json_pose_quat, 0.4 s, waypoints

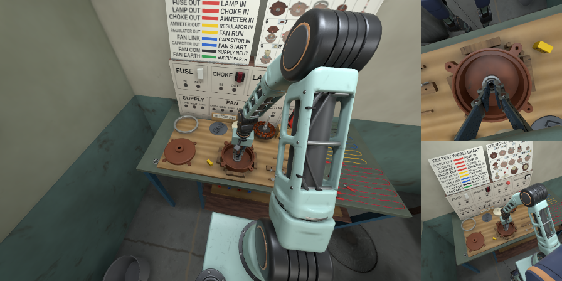R 442 83 64, 1 -1 -100, -1 100 -1, 13. Base. Camera -10 149 723, 62 12 -78, 19 -98 0
{"arm": {"position": [0.442, 0.083, 0.064], "rotation": [0.004, -0.006, 1.000, -0.004], "gripper": 0.013}, "base": [0.000, 0.000, 0.000]}

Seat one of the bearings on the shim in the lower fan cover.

{"arm": {"position": [0.440, 0.082, 0.043], "rotation": [-0.001, -0.006, 1.000, -0.005]}}
